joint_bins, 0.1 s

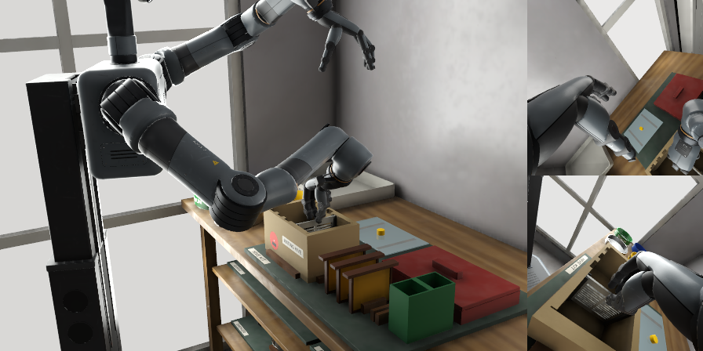R joints 40 40 -41 99 97 -80 -64, 490 -46 148, -6 13 -99, -39 91 14, 10, tips 16 33 123, 25 60 125, 6 59 124, -13 42 57. L joints 102 45 -58 80 -107 94 -126, 581 -9 519, 0 0 -100, -100 0 0, 96, tips 17 13 122, 29 -106 123, 6 -107 125, -18 -107 121. Torso joints 790. Base. Camera 217 -1350 659, 11 95 -29, 99 -12 -4

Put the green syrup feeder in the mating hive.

124 136 135 133 128 131 137 63 128 128 128 128 128 128 128 128 128 128 128 129 128 128 128 128 128 128 128 255 128 128 128 128 128 128 128 128 128 128 128 128 128 128 128 128
